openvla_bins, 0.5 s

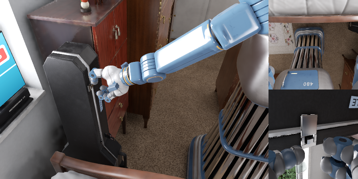R -125 -11 679, -83 24 51, 49 74 45, 21, tips 0 -22 108, 15 21 109, -15 21 109. L 442 0 316, -1 76 65, -97 -18 19, 115, tips 0 72 116, 15 -71 117, -15 -71 117. Camera 1408, 1 -76 -65

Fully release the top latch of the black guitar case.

116 135 138 128 128 128 47 128 128 128 128 128 128 128 128 128 128 128 128 128 128 128 255 128 128 128 128 128 128 128 128 128
